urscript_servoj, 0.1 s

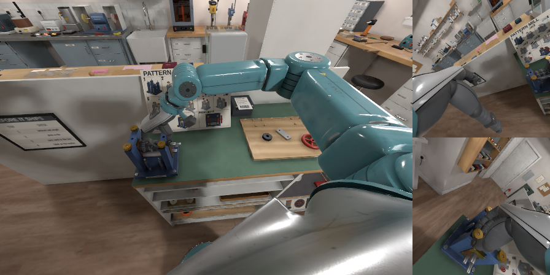R joints 97 40 -91 111 87 -53 5, 455 -55 1033, 0 0 -100, 39 92 0, 24, tips 15 27 125, 24 66 126, 7 66 125. L joints 120 48 -57 109 89 -115 59, 413 230 1322, 0 0 -100, -100 0 0, 96, tips 15 12 123, 21 -106 124, 4 -106 125. Torso joints 329. Base. Head -30 48. Camera 129 -39 1383, 58 -33 -74, -50 -87 0
servoj([1.6964, 0.6908, -1.5890, 1.9291, 1.5258, -0.9174, 0.0849]) # right
rq_move(191) # right
set_thumb([0.015, 0.027, 0.125]) # right
set_index([0.024, 0.066, 0.126]) # right
set_middle([0.007, 0.066, 0.125]) # right
servoj([2.0958, 0.8317, -0.9928, 1.9104, 1.5551, -2.0043, 1.0310]) # left
rq_move(0) # left
set_thumb([0.015, 0.012, 0.123]) # left
set_index([0.021, -0.106, 0.124]) # left
set_middle([0.004, -0.106, 0.125]) # left
set_torso([0.329])
set_base([0.000, 0.000, 0.0000])
set_head([-0.5232, 0.8361])

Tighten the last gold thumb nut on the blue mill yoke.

servoj([1.6969, 0.6907, -1.5894, 1.9296, 1.5251, -0.9170, 0.0863]) # right
rq_move(206) # right
set_thumb([0.015, 0.028, 0.125]) # right
set_index([0.024, 0.060, 0.126]) # right
set_middle([0.007, 0.062, 0.125]) # right
